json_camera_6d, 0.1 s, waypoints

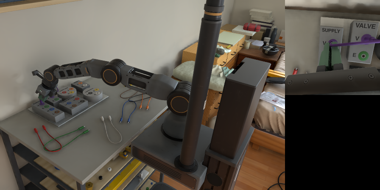R -533 14 1292, -52 63 58, 34 -47 82, 3. Base. Camera 772, 4 -86 -50
{"arm": {"position": [-0.533, 0.014, 1.292], "rotation": [-0.784, -0.621, -0.028, 0.339, -0.466, 0.817], "gripper": 0.003}, "base": [0.000, 0.000, 0.000]}

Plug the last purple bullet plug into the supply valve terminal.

{"arm": {"position": [-0.532, 0.023, 1.298], "rotation": [-0.791, -0.612, -0.020, 0.340, -0.466, 0.817], "gripper": 0.000}, "base": [0.000, 0.000, 0.000]}
